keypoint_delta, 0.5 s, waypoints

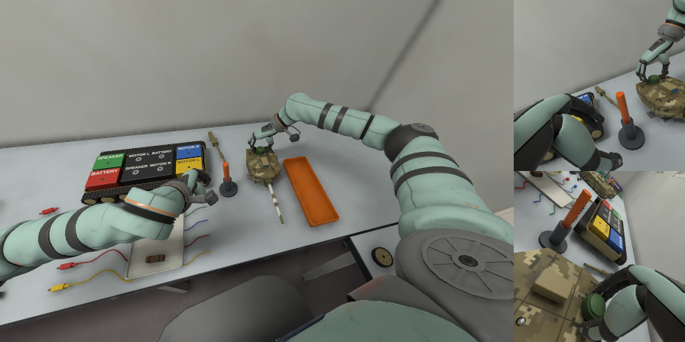R 44 459 459, 1 100 0, -100 1 7, 37, tips 11 14 104, 18 63 106, 3 63 105. L -102 395 242, 39 89 24, 38 7 -92, 46, tips 12 -10 104, 18 -69 105, 3 -69 105. Base. Head -22 43. Camera 1322, 5 79 61, 100 -6 0

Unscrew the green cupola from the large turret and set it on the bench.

R499500500468501448528501551t502500500i500502499m501502500 L500500500498500504501501496t500500500i500500500m500500500 B500500500
